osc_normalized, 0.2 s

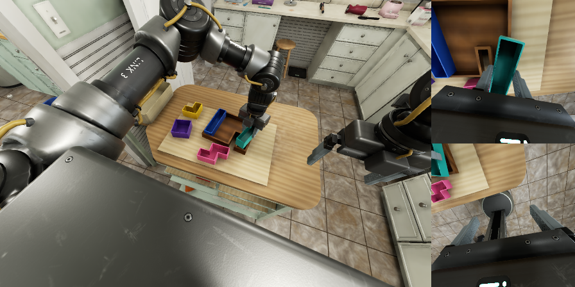R 342 -181 327, 0 0 -100, 0 -100 0, 110. L 534 43 119, 0 0 -100, -32 -95 0, 42. Base. Head 23 57. Camera 115 27 633, 50 21 -84, 39 -92 0

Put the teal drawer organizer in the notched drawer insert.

[0.000, 0.000, 0.000, 0.000, 0.000, 0.000, -1.00, 0.086, 0.040, -0.017, 0.005, -0.006, 0.256, 0.29, 0.000, 0.000, 0.000, 0.000, 0.000]
